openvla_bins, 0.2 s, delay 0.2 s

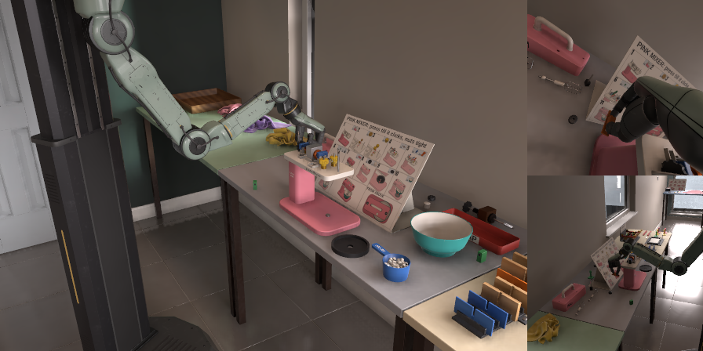R 167 -82 1725, 2 94 34, 98 -9 18, 4, tips 20 40 148, 22 72 150, 8 54 76, -13 51 68. Base. Camera 1549, -3 -92 -39

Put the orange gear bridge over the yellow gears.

147 118 91 130 119 124 0 128 128 128 128 128 128 128 128 128 128 128 128 128 128 128
